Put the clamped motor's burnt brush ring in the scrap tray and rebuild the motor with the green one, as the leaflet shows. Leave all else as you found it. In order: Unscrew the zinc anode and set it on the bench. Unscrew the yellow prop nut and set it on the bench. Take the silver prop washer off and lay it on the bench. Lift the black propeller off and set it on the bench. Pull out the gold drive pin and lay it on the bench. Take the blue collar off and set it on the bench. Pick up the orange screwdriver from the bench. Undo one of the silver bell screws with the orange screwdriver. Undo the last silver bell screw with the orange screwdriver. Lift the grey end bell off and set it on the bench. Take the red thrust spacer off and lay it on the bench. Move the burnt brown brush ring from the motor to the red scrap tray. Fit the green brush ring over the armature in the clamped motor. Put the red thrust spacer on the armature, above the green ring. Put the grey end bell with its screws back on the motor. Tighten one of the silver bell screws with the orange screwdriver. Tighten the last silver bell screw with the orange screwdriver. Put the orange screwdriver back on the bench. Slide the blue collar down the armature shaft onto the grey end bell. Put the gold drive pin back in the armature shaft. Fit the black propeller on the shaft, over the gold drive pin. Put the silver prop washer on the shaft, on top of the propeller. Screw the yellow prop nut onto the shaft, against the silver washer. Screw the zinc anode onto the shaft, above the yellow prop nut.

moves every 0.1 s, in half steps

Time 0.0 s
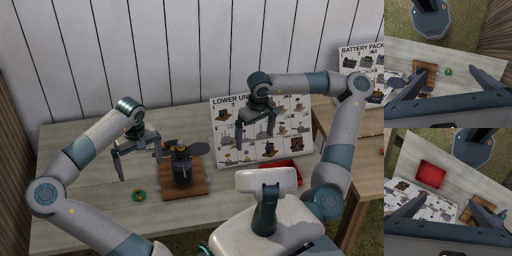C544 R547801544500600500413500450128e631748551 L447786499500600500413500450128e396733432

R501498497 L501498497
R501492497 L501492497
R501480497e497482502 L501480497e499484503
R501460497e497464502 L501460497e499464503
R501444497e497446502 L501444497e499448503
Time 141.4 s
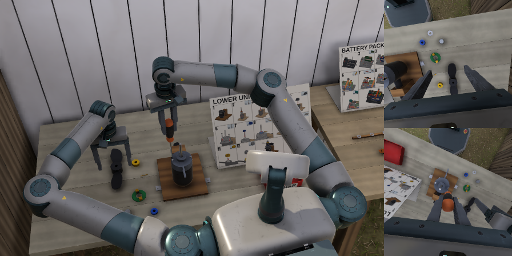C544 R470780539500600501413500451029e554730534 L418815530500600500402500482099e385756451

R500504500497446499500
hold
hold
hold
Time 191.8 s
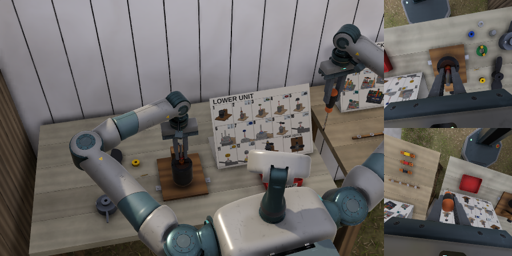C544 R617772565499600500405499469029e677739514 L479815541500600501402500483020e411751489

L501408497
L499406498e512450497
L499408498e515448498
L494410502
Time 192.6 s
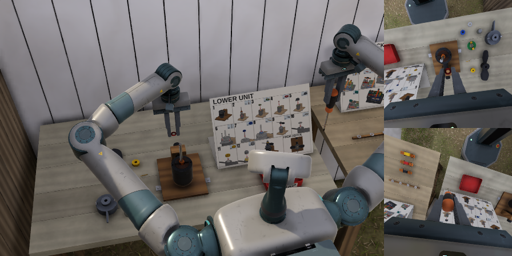C544 R617772565499600500405499469029e677738514 L473792547500600500401500483020e413739488

L416548580
L423574573e501544516
L434596564
L440606558
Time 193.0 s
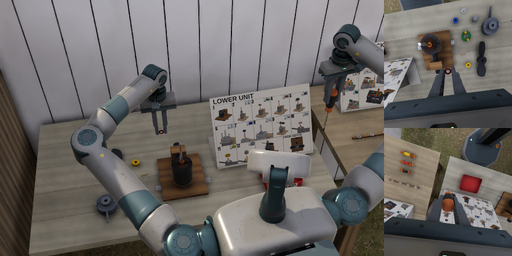C544 R617772565499600500405499469029e677738514 L460803560501600499401500483020e413746490

L442612554
L442614554
L444614553
L444614553501500502500
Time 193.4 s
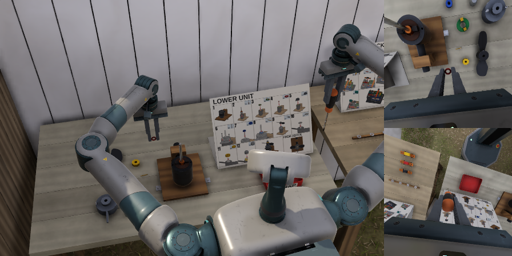C544 R617772565499600500405499469029e677738514 L451821570501600499402500483020e413757493

L444614553
L446614553
L452612547
L462610536
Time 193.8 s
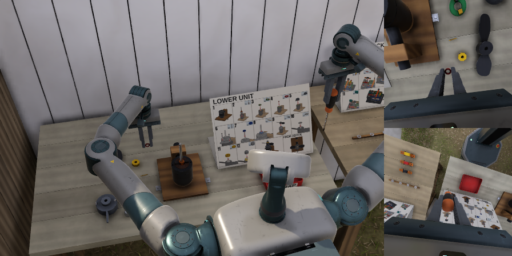C544 R617772565499600500405499469029e677738514 L441842580500600499402500483020e418767497

L474600522
L488588510
L497568502
L499548498
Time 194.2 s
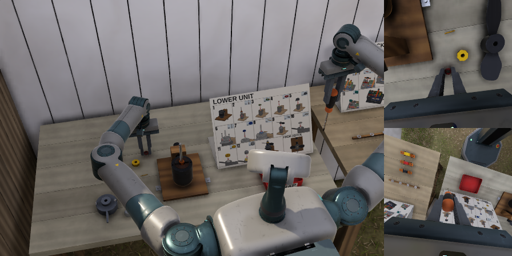C544 R617772565499600500405499469029e677738514 L439857582500600500402500483020e420776499

L500526496
hold
hold
hold
hold
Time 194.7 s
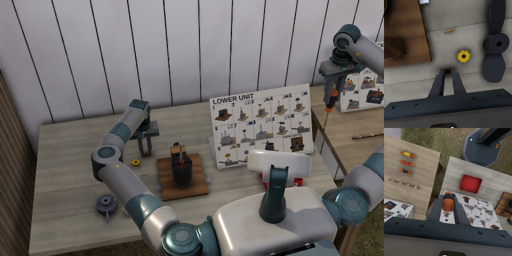C544 R617772565499600500405499469029e677738514 L439859582500600500402500483020e420778499

L499500498500500500513
hold
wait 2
L499498498
L501478497
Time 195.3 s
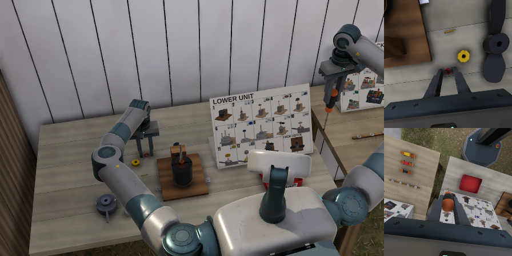C544 R617772565499600500405499469029e677738514 L439859582500600500402500483033e421778499

L501454494500500500505
L512418485e490452495
L524394470502500499506
L537380457
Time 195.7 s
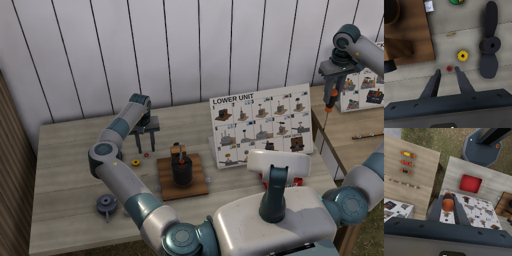C544 R617772565499600500405499469029e677738514 L440849580500600500402500483044e418771498

L546378446500500500506
L552378443
L553380442497500499507
L553378442
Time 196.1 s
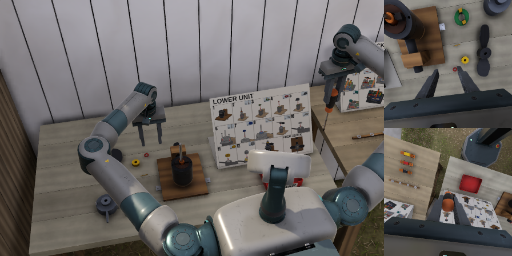C544 R617772565499600500405499469029e677738514 L449829572499600501402499483057e414760493

L553378442499500498506
L553378442
L553380442499500498507e504432488
L557384437
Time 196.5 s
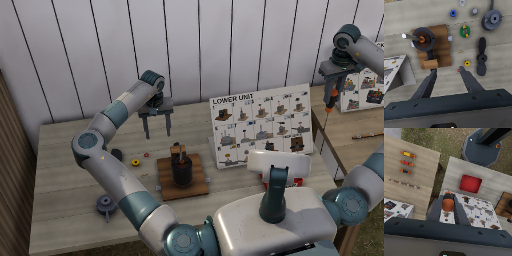C544 R617772565499600500405499469029e677738514 L456811564499600501402500483070e412750490

L563394431
L574420419
L583450411
L583490411
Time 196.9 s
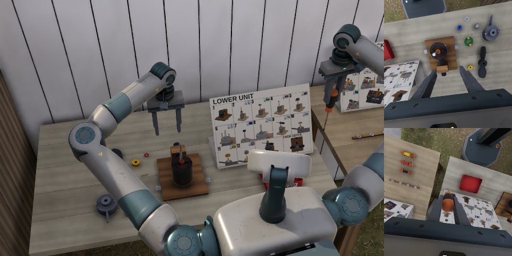C544 R617772565499600500405499469029e677738514 L468795553500600501402500483070e413740488

L574524422
L548562448e497526507
L522592472e494542509
L505610490
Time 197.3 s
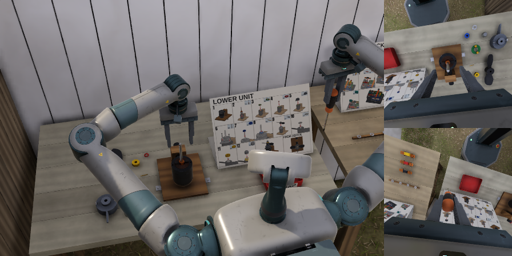C544 R617772565499600500405499469029e677738514 L479802541499600501402499483070e412742488

L500614496
L499602498
L500586496500500500500
L501566497
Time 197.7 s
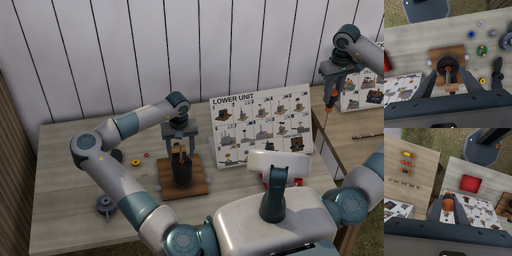C544 R617772565499600500405499469029e677738514 L479819541500600500402500483070e411752490

L500550496
L499532498
hold
hold
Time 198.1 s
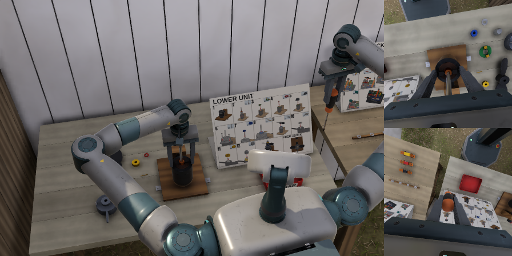C544 R617772565499600500405499469029e677738514 L479826541500600500402500482070e411756490

L498498497500500500460
L500498496500500500460
L498498497500500500460
L499498498500500500490
L499498498500500500490
L499498498500500500490
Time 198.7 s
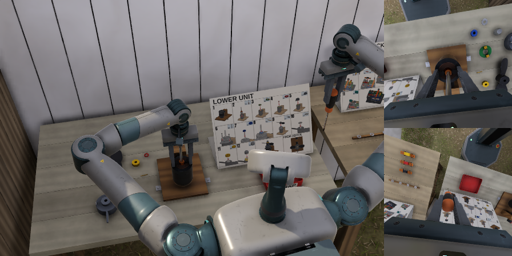C544 R617772565499600500405499469029e677738514 L479826541500600500402500482056e411756490

hold
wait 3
L500476496
L500452496
L501426497e504456495
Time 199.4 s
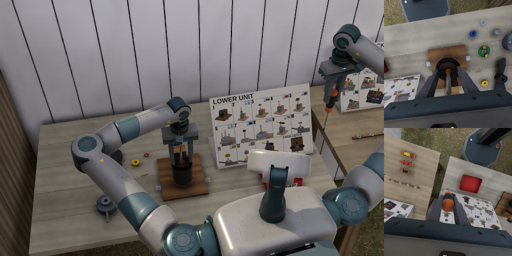C544 R617772565499600500405499469029e677738514 L479824541500600500402500482056e411755490

L499416498
L499410498
L498408497
L500408496
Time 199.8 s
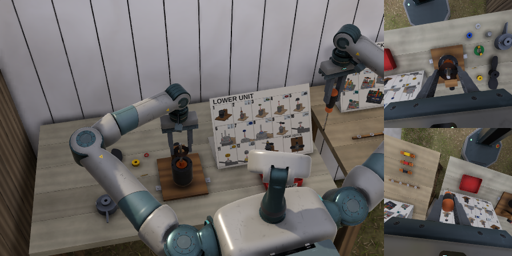C544 R617772565499600500405499469029e677738514 L479808541500600500402500482056e412747489

L501410497
L511414498
L528424499
L562450501e549462528
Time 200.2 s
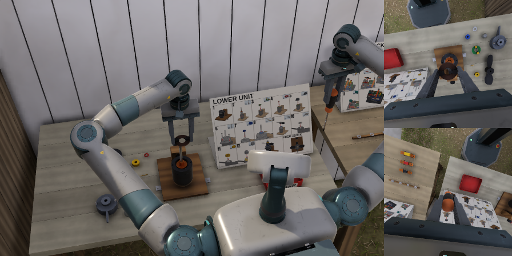C544 R617772565499600500405499469029e677738514 L482794541500600500402500482056e414739489

L596480502
L618508503500498500500
L626526505
L624542504502498499500
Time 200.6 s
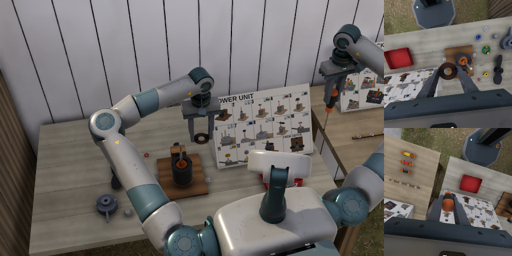C544 R617772565499600500405499469029e677739514 L501795542499600499402499482056e427736497

L618556503e584518558
L615564502
L614566503502498499500
L614568503
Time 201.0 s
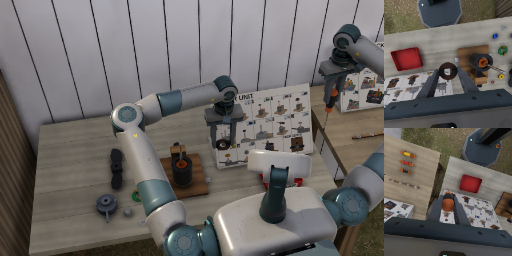C544 R617772565499600500405499469029e677738514 L521806543499600500402499481056e442739507

L614570503
L613568502
L613568502501498497500
L613568502
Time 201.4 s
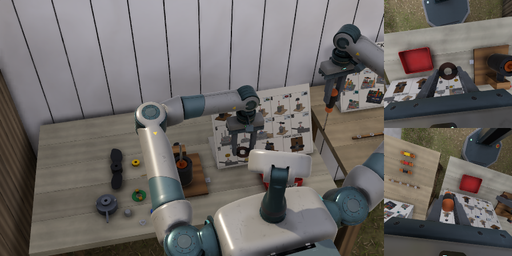C544 R617772565499600500405499469029e677738514 L540818544499600499402499480056e458745515

L613568502e607540529
L614568503
L612568504
L612568504502498499500
